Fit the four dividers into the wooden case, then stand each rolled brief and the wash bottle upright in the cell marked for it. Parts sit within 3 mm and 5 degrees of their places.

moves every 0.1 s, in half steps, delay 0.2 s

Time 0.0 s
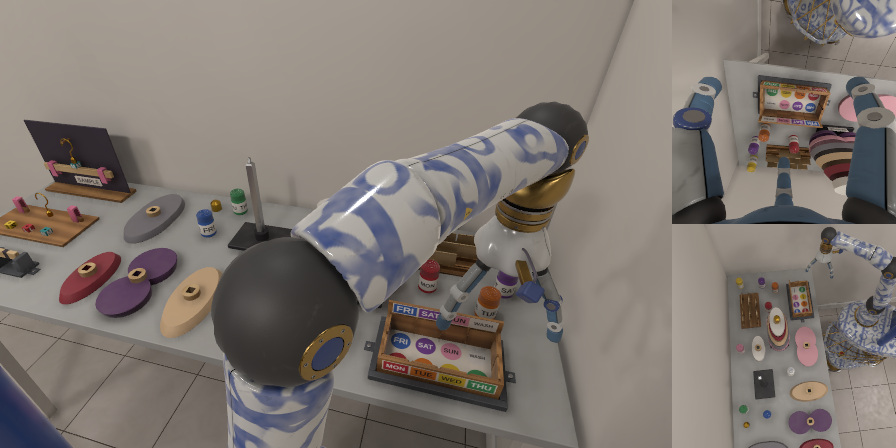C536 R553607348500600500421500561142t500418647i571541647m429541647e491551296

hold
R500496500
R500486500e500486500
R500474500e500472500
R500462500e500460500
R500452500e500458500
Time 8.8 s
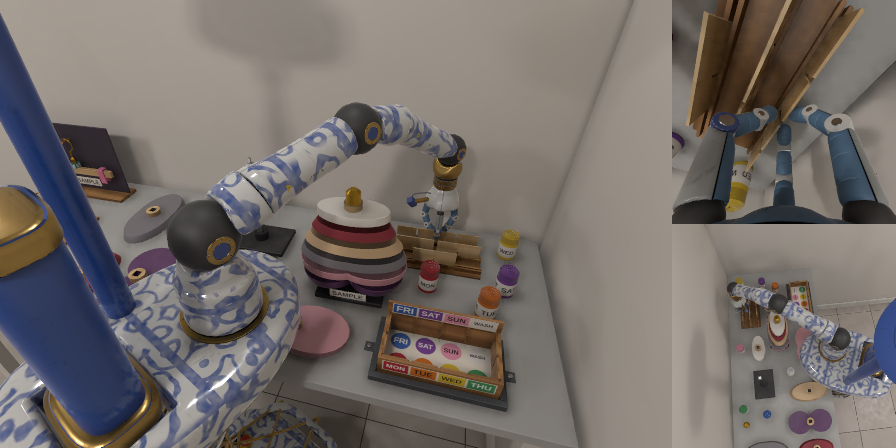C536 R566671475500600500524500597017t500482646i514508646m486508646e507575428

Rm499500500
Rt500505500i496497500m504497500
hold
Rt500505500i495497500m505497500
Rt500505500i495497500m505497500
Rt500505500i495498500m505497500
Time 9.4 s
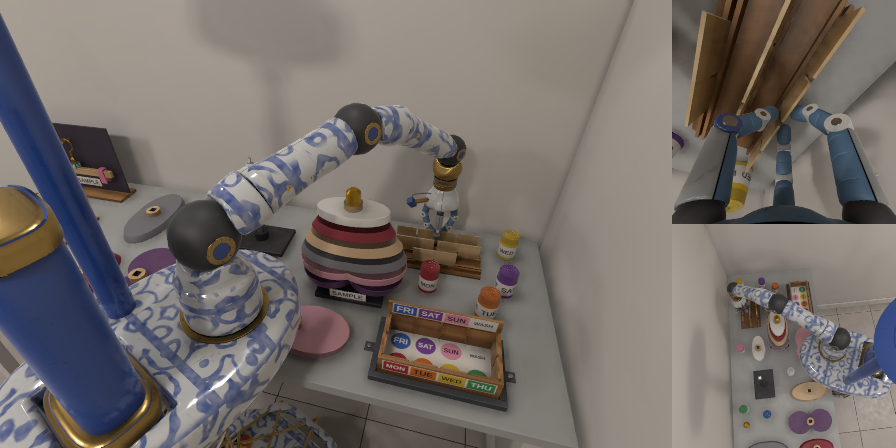C536 R566671475500600500524500597015t500485647i514508647m487507647e507576429

Rt500505500i495497500m505497500
Rt500500499i495497499m501500499
Ri495496499
Rt500511495i489493493m512492493
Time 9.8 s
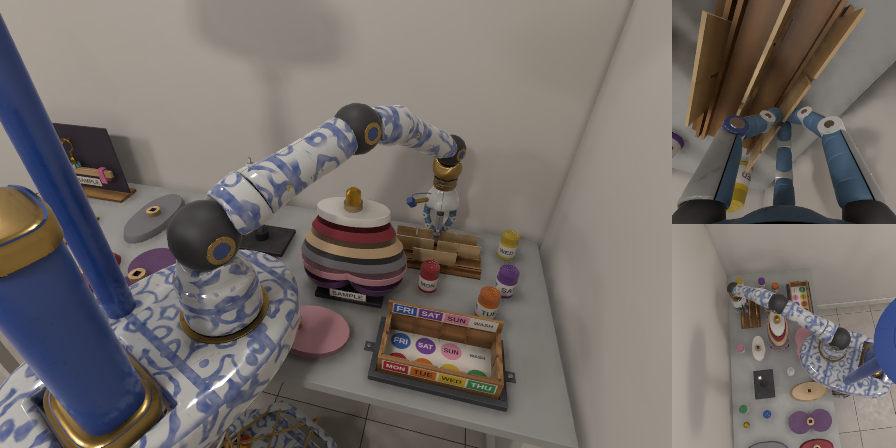C536 R566671475500600500524500597005t500489647i509506647m491505648e507576429

Rt500520490i480488484m522487485
Rt500526485i474484476m529483477
Rt500524485
R500490500
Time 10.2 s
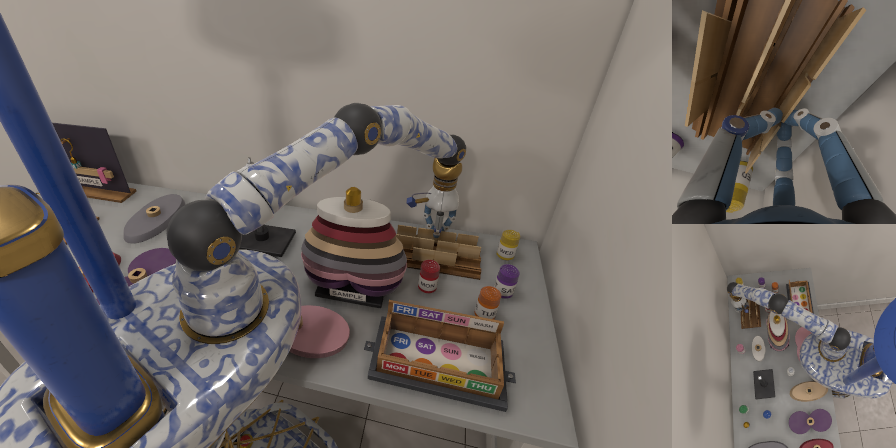C536 R566671475500600500524500597000t500490647i505504646m494504646e507576429

R500476500
R500450496
R502422489
R506406472m526484478
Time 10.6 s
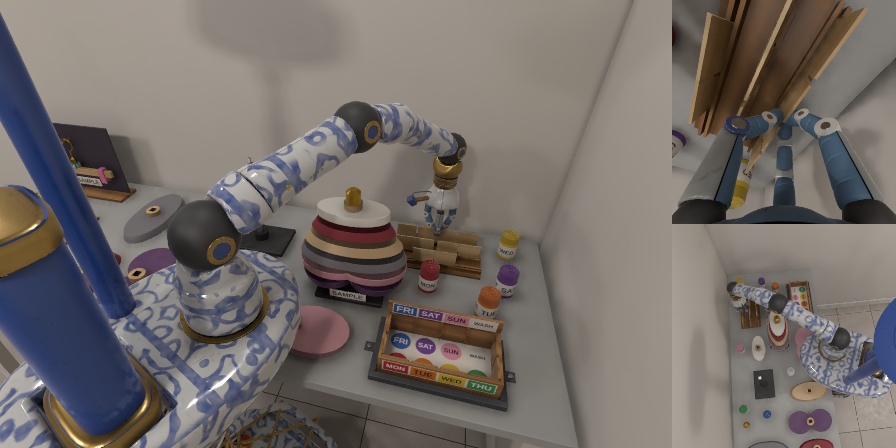C536 R566669474500600500524500597000t500491646i505504646m495504646e507574428

R510412447
R515432423
R519456405499500503500
R522476395
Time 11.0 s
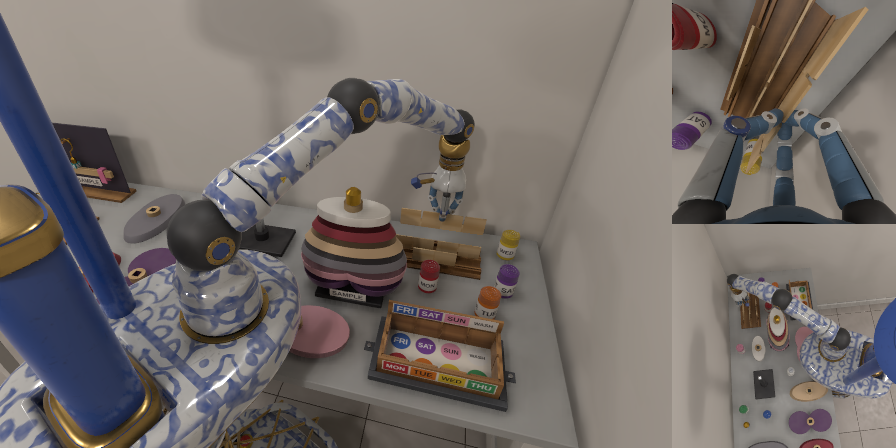C536 R567652469500600500524500597000t500491646i505504646m495504646e505561424

R520490391e504462455
R515498389
R507500390
R498498389
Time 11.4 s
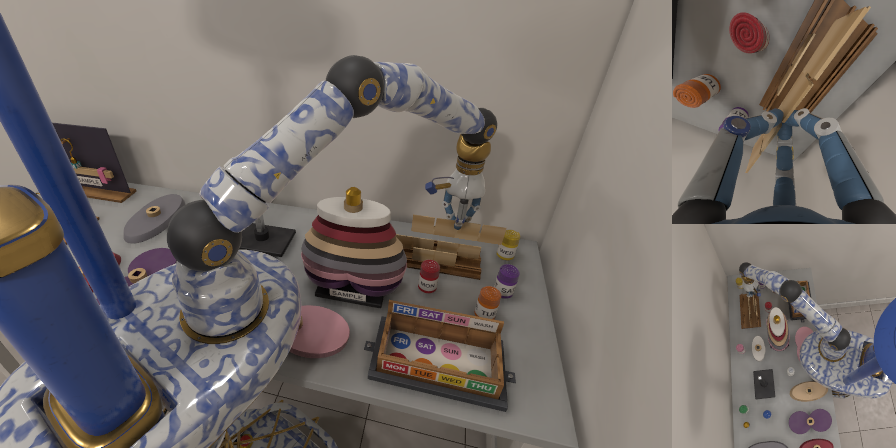C536 R572646448499600500524500597000t500491646i505504646m495504646e506550413

R487498389
R477498391
R467498393
R457498399
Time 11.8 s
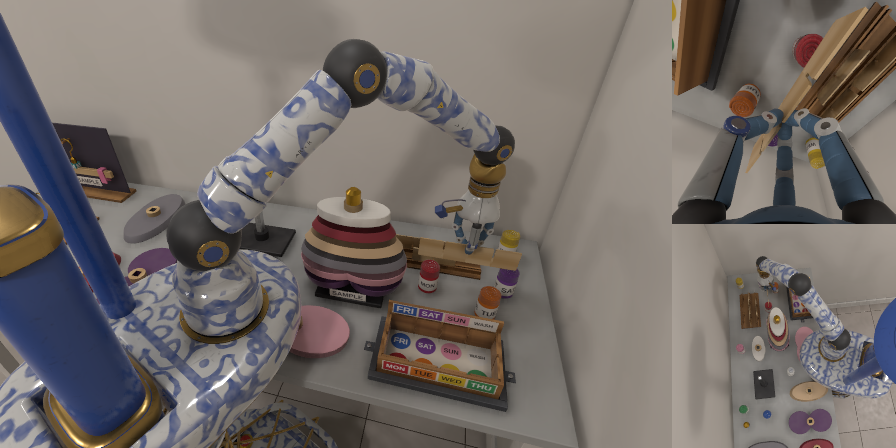C536 R572646424500600501524500597000t500491646i505504646m495504646e505542402

R447498402
R442500405
R440504405
R442514411
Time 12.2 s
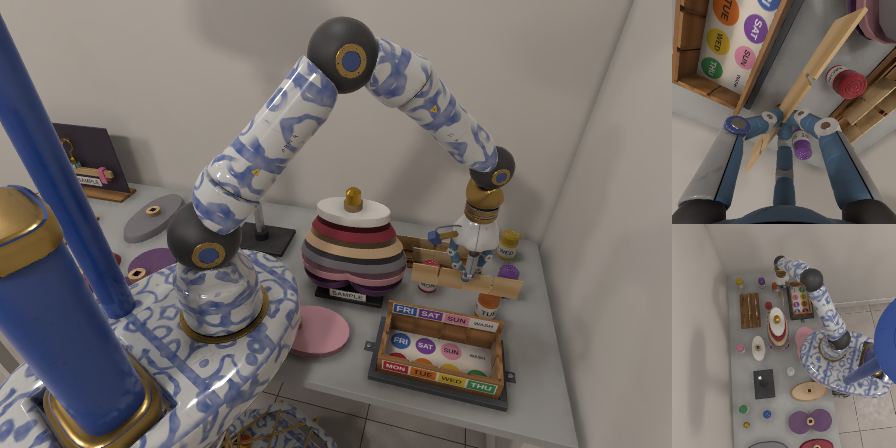C536 R564646403500600501524499597000t500491646i505504646m495504646e500533392

R445530418
R458538437499500503500
R476538464
R491530487
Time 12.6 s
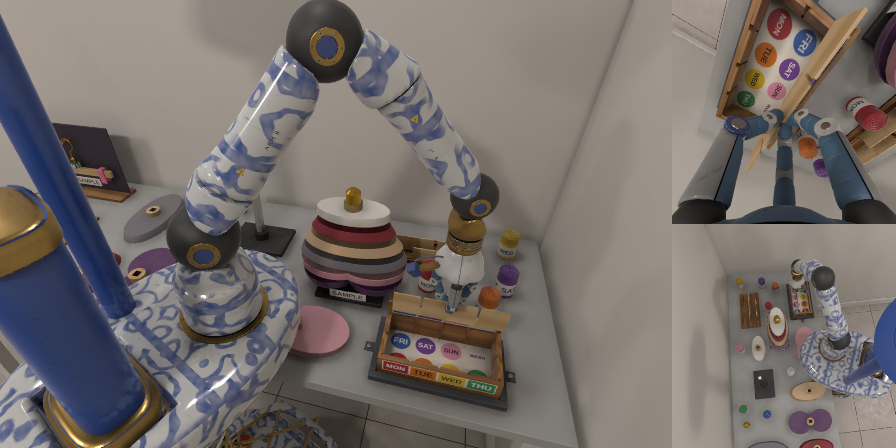C536 R552649384500600501524499597000t500491646i505504646m495504646e496527383

hold
hold
hold
hold
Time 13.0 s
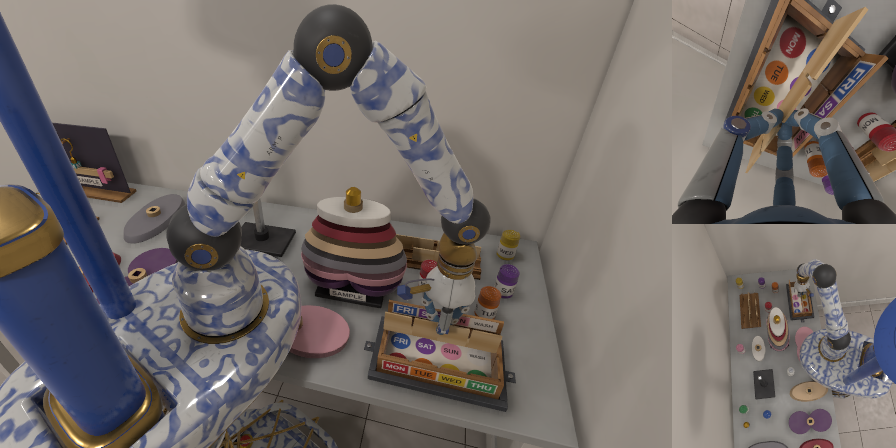C536 R549655379499600500525500597000t500491646i505504646m495504646e498529381

R505506502497502499500
R508512503497502497500
R507516502
R502520499
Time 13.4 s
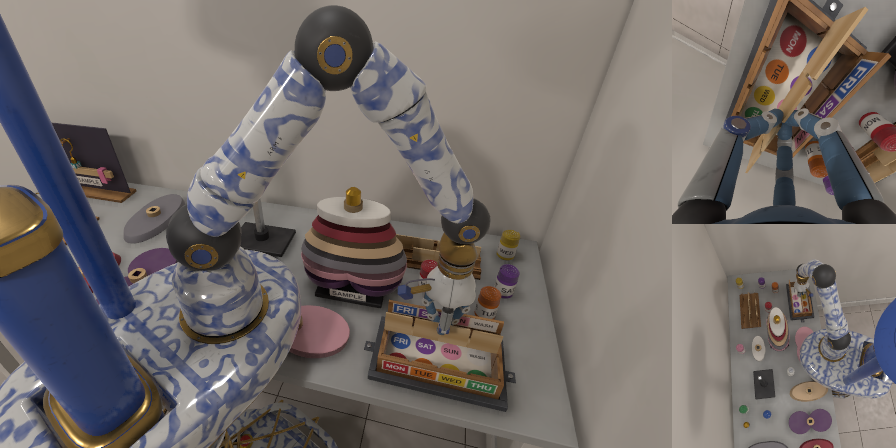C536 R550656379499600499525501597000t500491646i505504646m495504646e498529381

R502530499
R500538500
R498548501
R498550501i475484478
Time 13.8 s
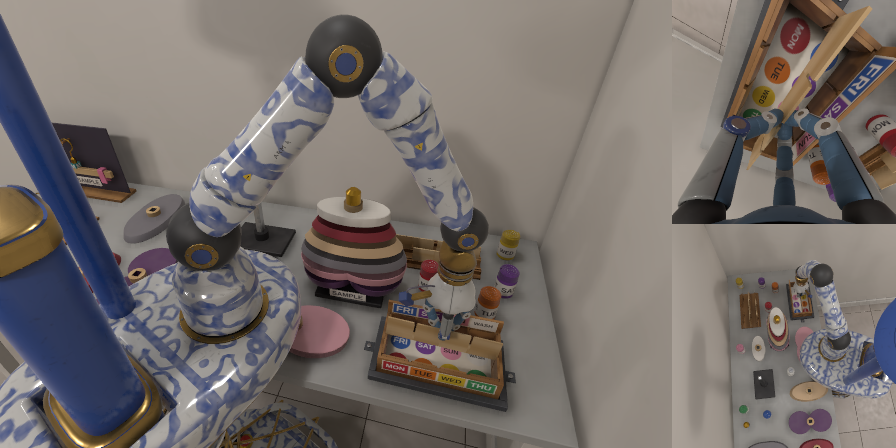C536 R550661379500600499525501597000t500491646i505504646m495504646e501532382

R496546501
R498540501500500500500
R499526503i477484479
Ri478484480
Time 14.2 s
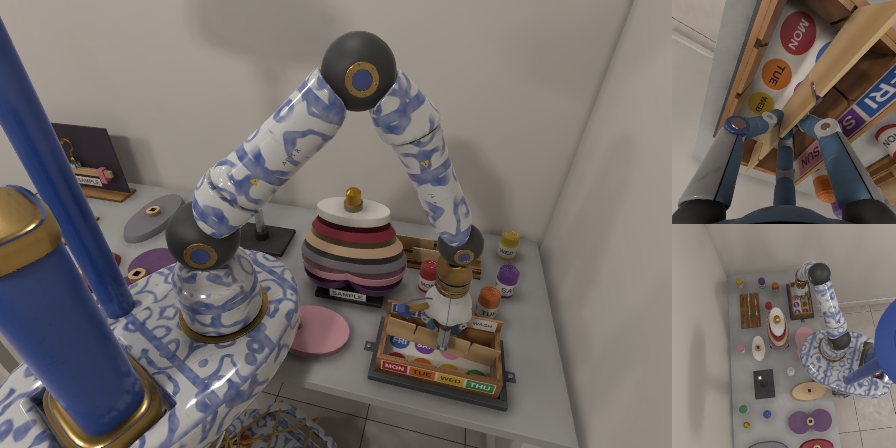C536 R550669379500600498525501597000t500492646i503504644m496504645e506537382

hold
hold
R500502500500500500500
R500492500499500498500
R500486500498500494500
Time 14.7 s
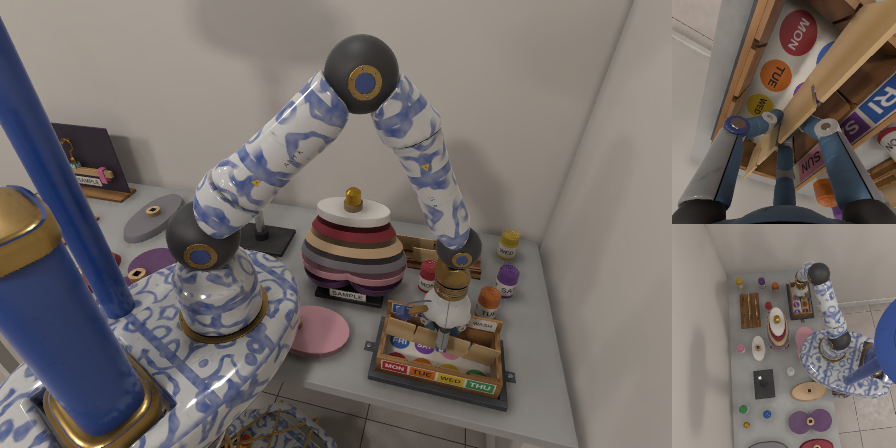C536 R550670379501600498525501597000t500492646i502504644m496504645e507538382

R500482500496500491500
R499482503496500491500
R499484503496500491500
R500484500496500489500
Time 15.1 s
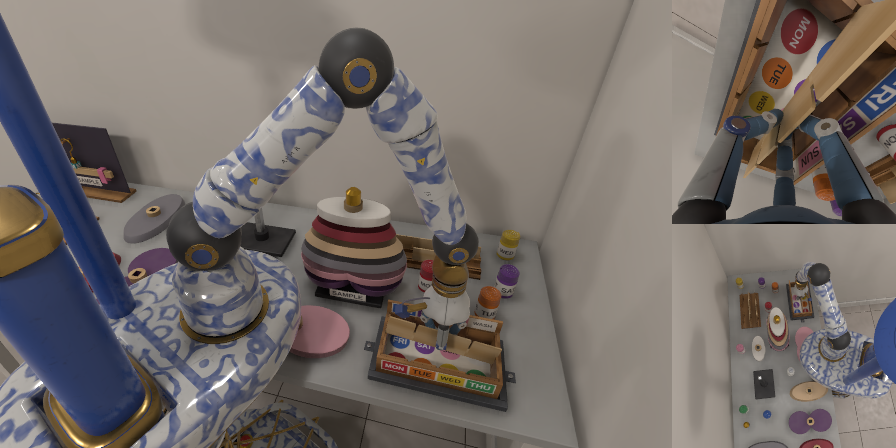C536 R550667379504600497525502597000t500491646i502504644m496504645e505535383

R497484499494500490500
R498484501495500491500
R498488501497500493500
R500494500498500494500
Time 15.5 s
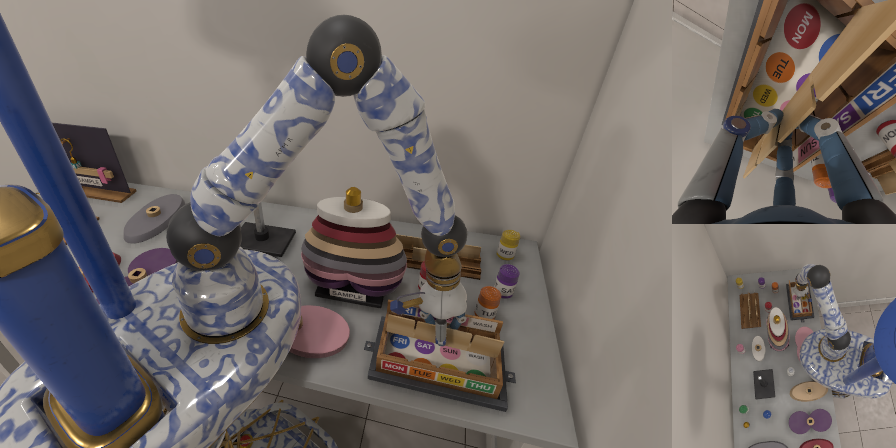C536 R550664379512599494525503597000t500491646i502504644m496504646e501532386

hold
hold
hold
hold
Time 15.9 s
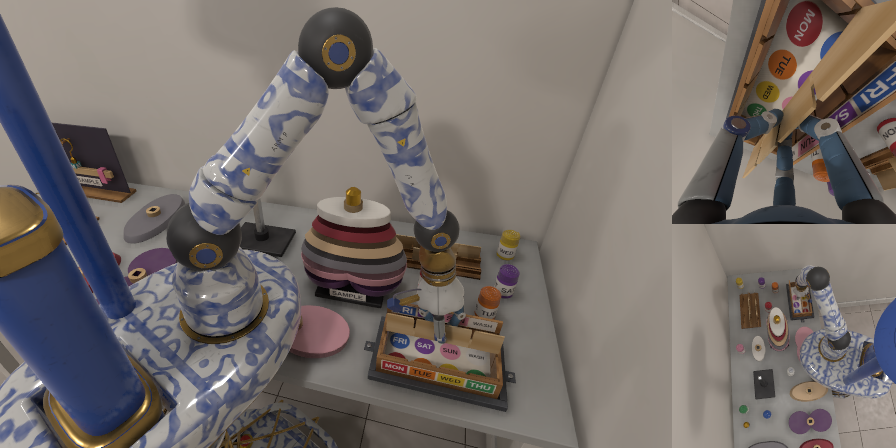C536 R550663379516598492526504597000t500491646i502504644m495504646e499531388

R500502500
R501506502501498502500
R501510502
R500514500
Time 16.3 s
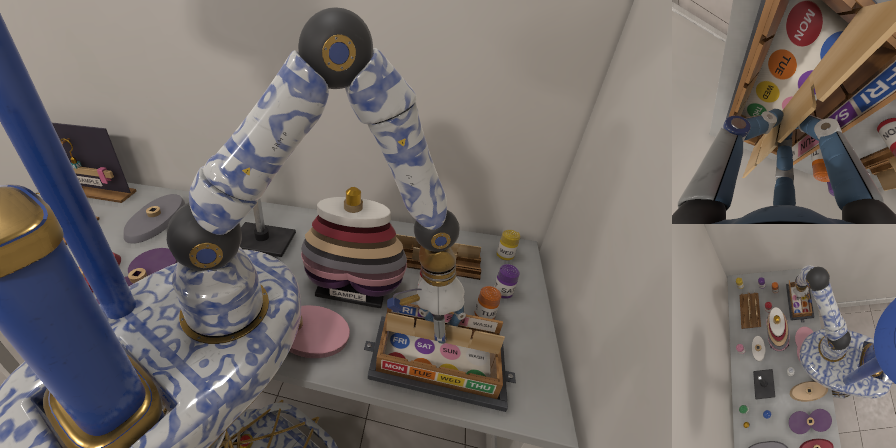C536 R550663379516598492526504597000t500491646i502504644m495504646e499531388

R497516499
R498520501
R500524500
R500530500
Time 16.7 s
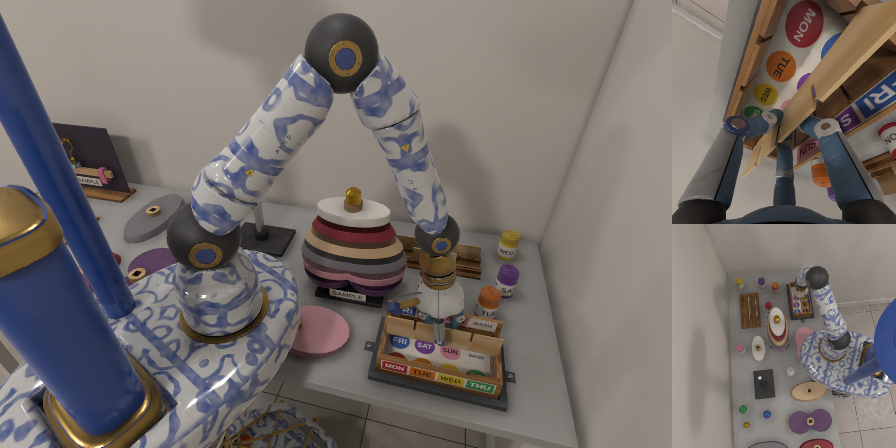C536 R550665379515599492525504597000t500491646i502504644m495504646e501533388

R500534500
R500536500
R500534500
R500526500
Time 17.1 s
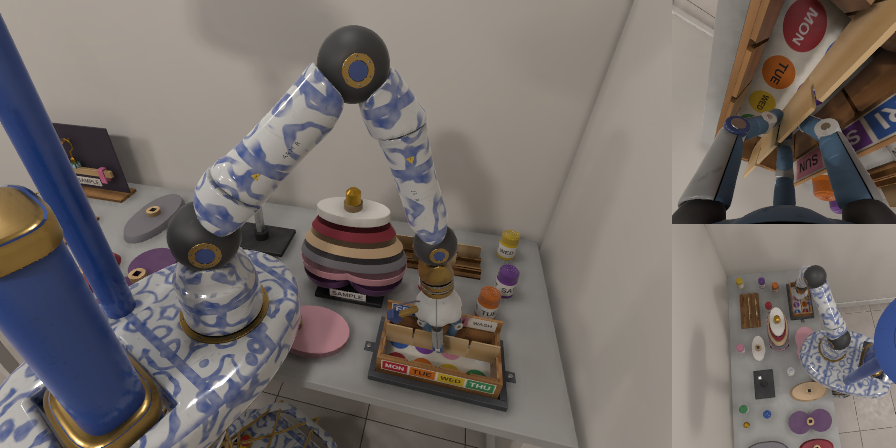C536 R550672379515599492525504597000t500491646i502504644m496504646e505537388

R500518500
hold
hold
R500506500
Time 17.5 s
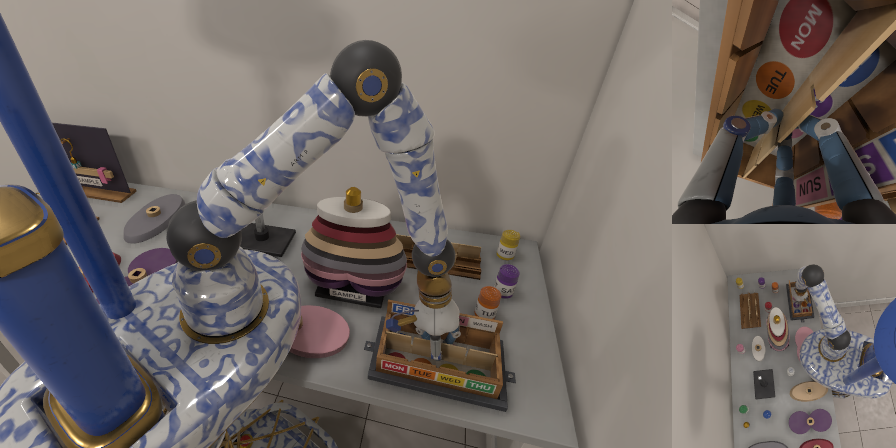C536 R550678379515599492525504597000t500491646i502504644m496504646e509541388

R500508500
R500508500
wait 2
Rt500512493i488492491m514491490
Rt500499500i499500500m501500500
Ri501500500m499500500
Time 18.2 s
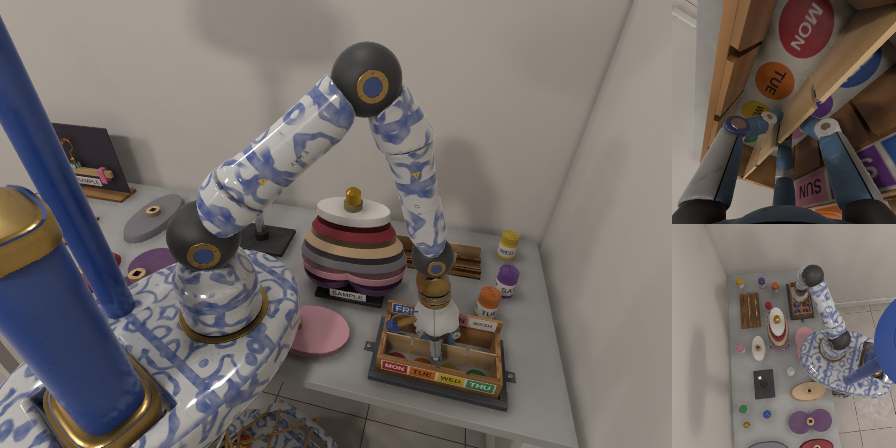C536 R550678379515599492525504597000t500491646i502504644m496504645e509541388

Rt500499500i502501500m499501500
Rt500499499m499501499
Rt500498500i502501500m499501499
Rt500492500i508503501m493504500
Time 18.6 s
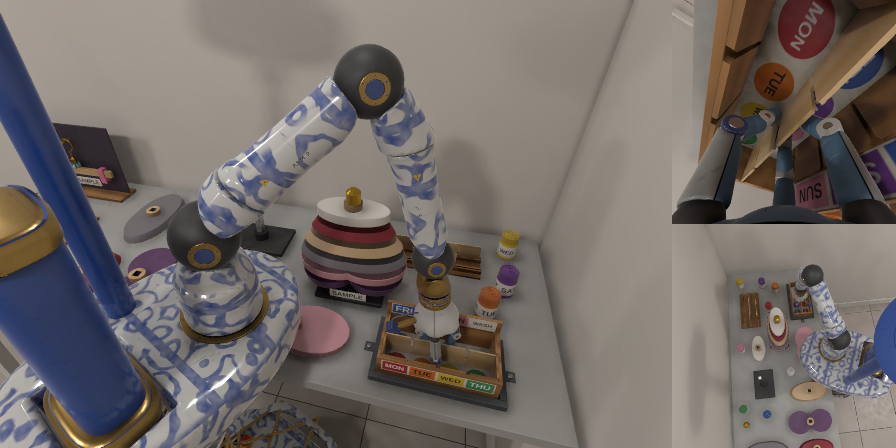C536 R550679379515599492525504597003t500489647i504505644m493506647e510542388

Rt500491500i510504502m492504500
Rt500494500i510503502
Rm495502500
hold
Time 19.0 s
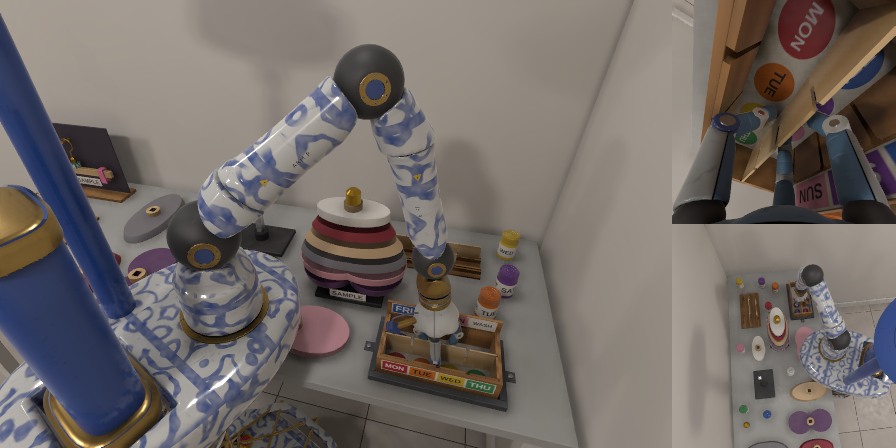C536 R550679379515599492525504597018t500481647i512508646m486509646e510542388

Ri502501500
R500492500
R500476500
R501448502
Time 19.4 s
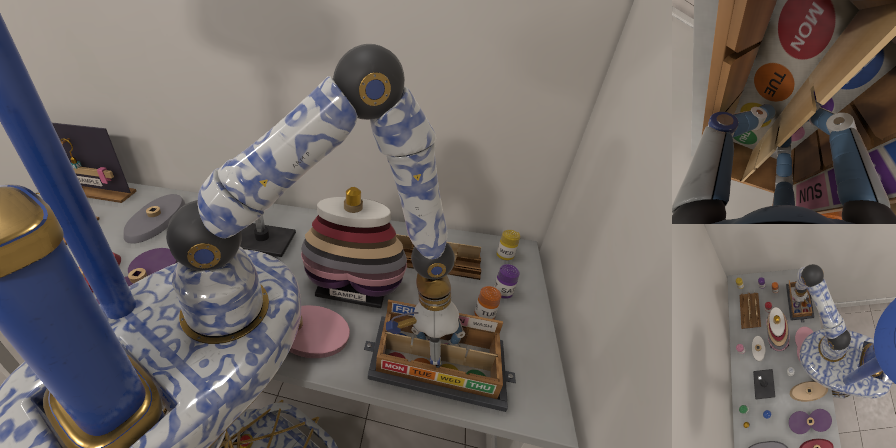C536 R550679379515599492525504597023t500480647i516509646m483510646e510541388

R503416503
R511402517501500504500e437446514
R522406541502500506500e445460523
R537428567502500506500
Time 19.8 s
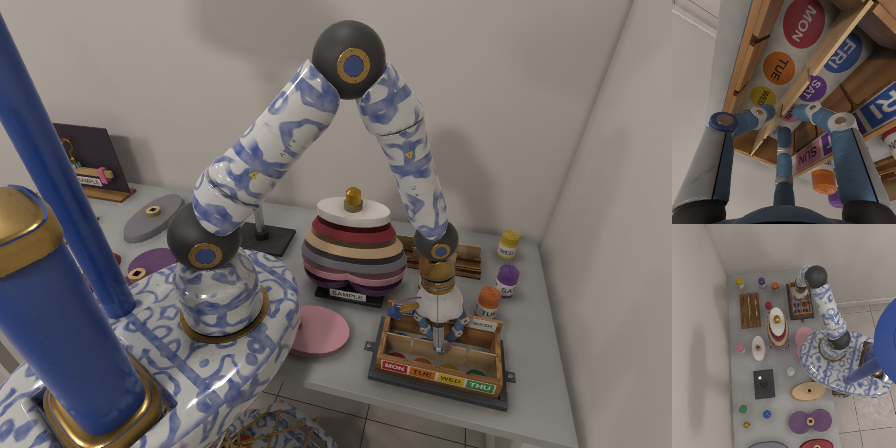C536 R551665380515599493525504597024t500480647i517510646m483510646e503534388

R548454585502500506500
R554476595502500506500
R554490601502500506500
R547498606501500504500
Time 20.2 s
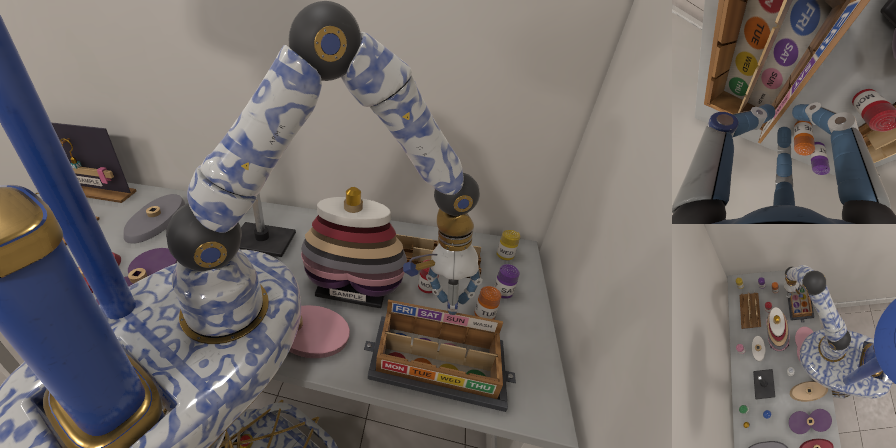C536 R558652394511599494525503597024t500480647i517510646m483510646e495530393

R537502608503500503500
R524502611503500503500
R512500613503500503500
R496500613503500503500
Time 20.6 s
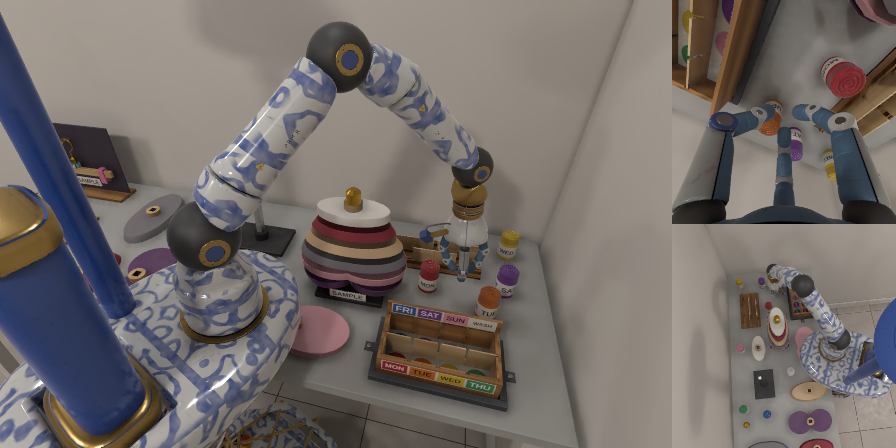C536 R567652417507600495525503597024t500480647i517510646m483510646e500537403

R483500612504500505500
R472500610
R465504608503500503500
R461512605503500503500
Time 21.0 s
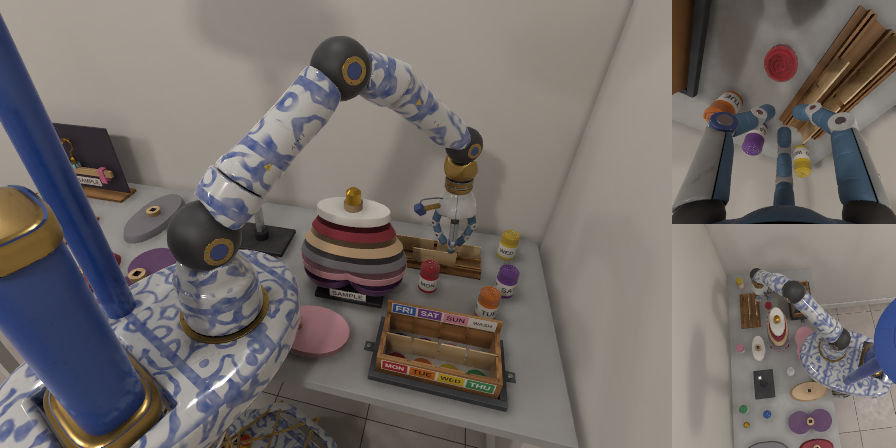C536 R565652440504600497525502597024t500480647i517510646m483510646e500544413

R463524598504500505500
R472534577504500505500
R483538545
R494528517503500501500
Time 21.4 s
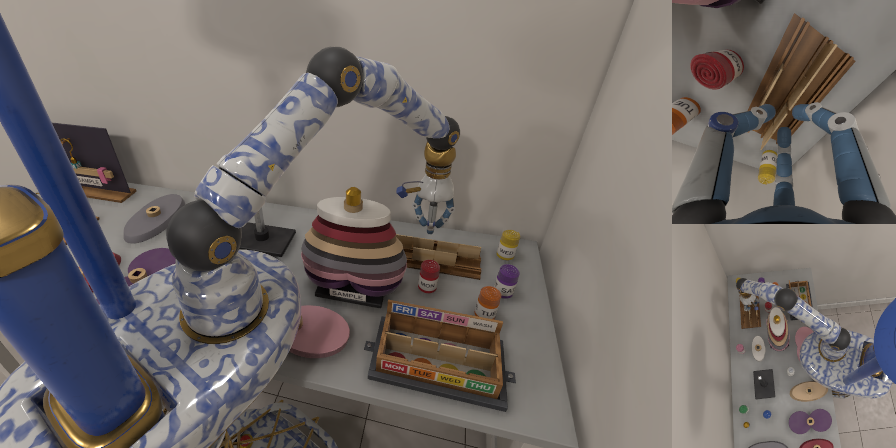C536 R556655462501600498525501597024t500480647i517510646m483510646e498550423

R500512504
R499504498
hold
hold
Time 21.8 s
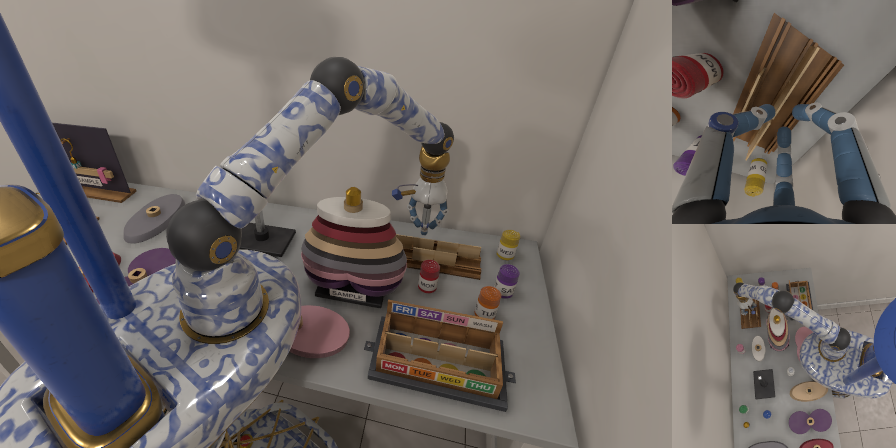C536 R555660466500600499525501597024t500480647i517510646m483510646e498554426

R500508500t500502499i498499499m501499499
R500522500t500506498i494497498m505496498
R501538502t500502500i499499500m501499500
R501544502t500504498i496497498m504497498
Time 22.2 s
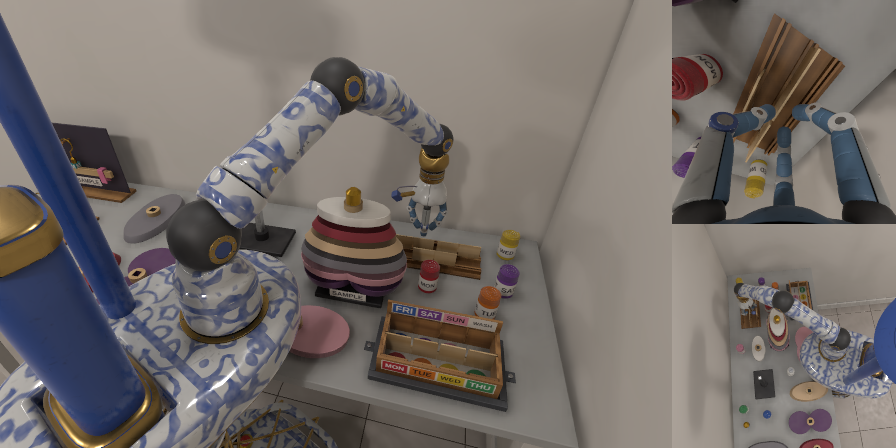C536 R555661466500600500525500597023t500481646i516510646m483510646e499555426

R498540501t500498501i502501501m498501501
R500528500
R499514498
Rm499501501
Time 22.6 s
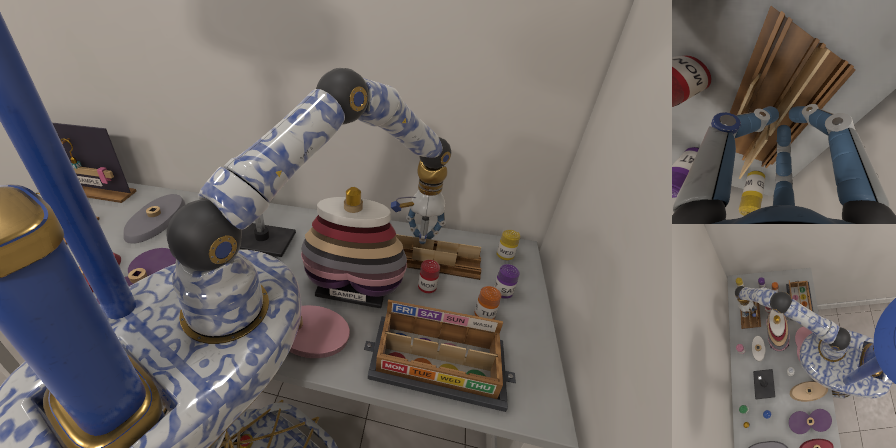C536 R555670466500600500525501597017t500483646i514508645m486508645e501559427

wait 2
Rt500503500i499499500m502499500
Rt500505500i497498500m504498500
Rt500505500
Rt500505500i496498500m504498500
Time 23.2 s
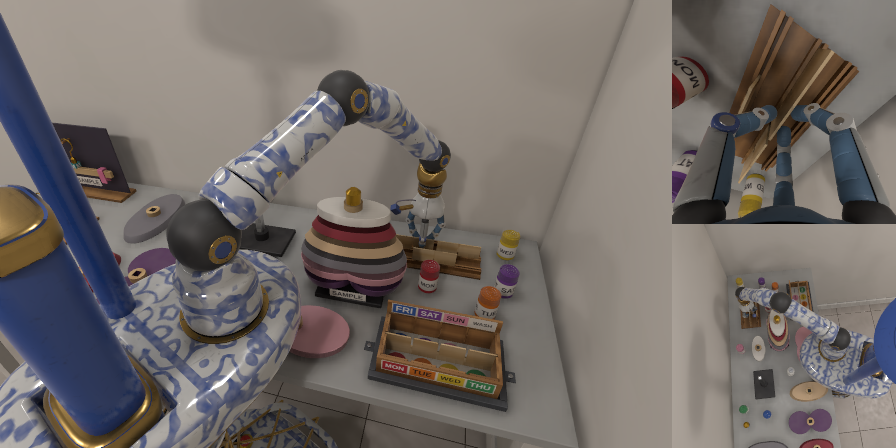C536 R555671466500600500525500597021t500482647i516509646m484509646e501560428

Rt500505500i496498500m504497500
Rt500505500m504497500
Rt500503500i496498500m504497500
Rt500499500i501500500m505497500
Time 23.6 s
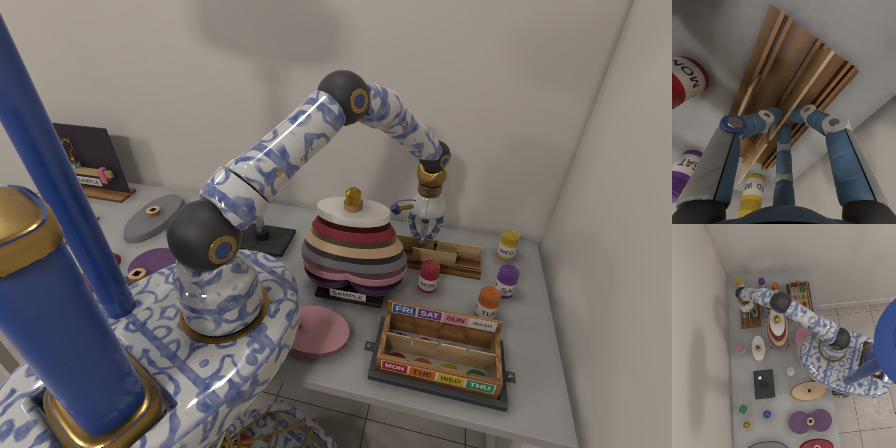C536 R555671466500600500525500597010t500489647i512507646m488507647e501560428

Ri501500500m505497499
Rm506496499
Rt500511495i489493494m511493493
Rt500520489i478487486m519488485
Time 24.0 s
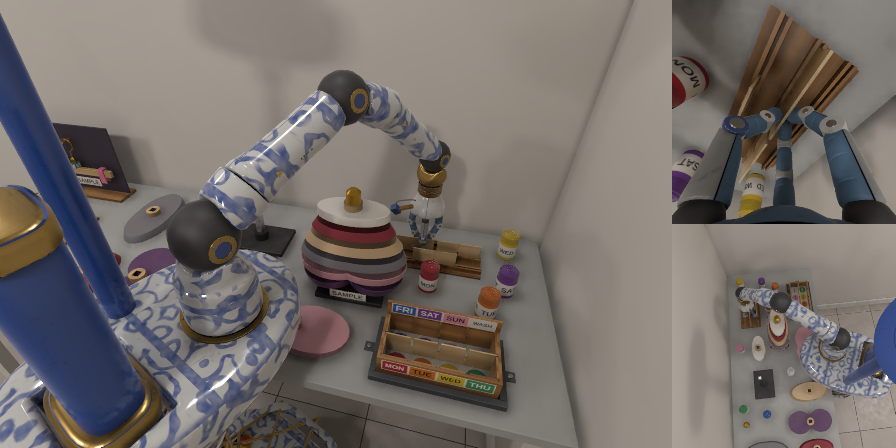C536 R555671466500600500525500597006t500488647i511506647m492505648e501560428

R500498500t500526484i472484478m524484477
R500484500e493492503
R500464500501502502500i476485480m524484478
R500438496501512502500t500523485
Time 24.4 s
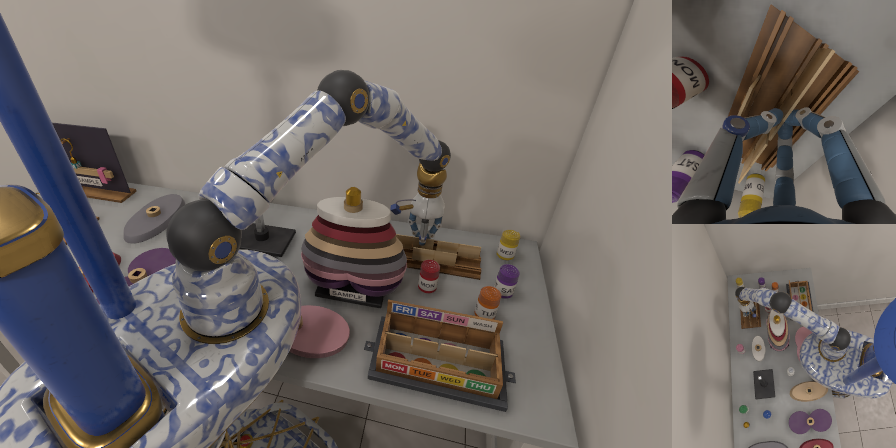C536 R555671466500600500525500597000t500491646i506504645m496504646e501560428

R502420489500526500500
R501414476500534500500
R501422463500536500500
R503438447500536500500
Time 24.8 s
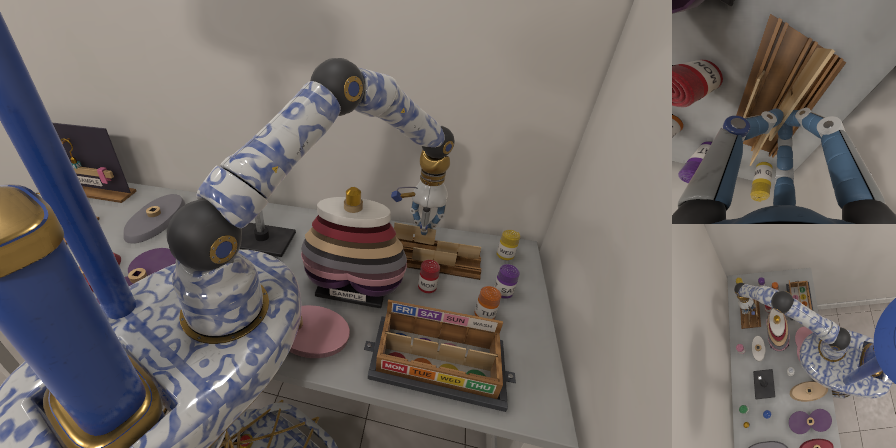C536 R555659465500600500533500594000t500491646i506504645m496504646e498554426

R505452434498536501500
R503468419499538503500
R504482406501538502500
R505492397500536500500
